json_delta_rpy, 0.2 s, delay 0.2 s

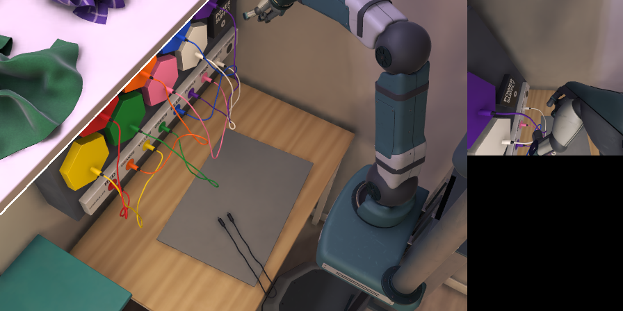R 582 -261 587, 66 32 -68, -21 -80 -57, 35, tips 15 12 111, 15 81 112, 6 44 75. Base. Camera 95 682 1493, 27 -48 -83, -86 -51 1

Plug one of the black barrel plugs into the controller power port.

{"arm": {"position": {"x": -33.9, "y": 16.9, "z": -27.2}, "rotation": {"roll": -3.3, "pitch": 1.4, "yaw": 6.4}}}
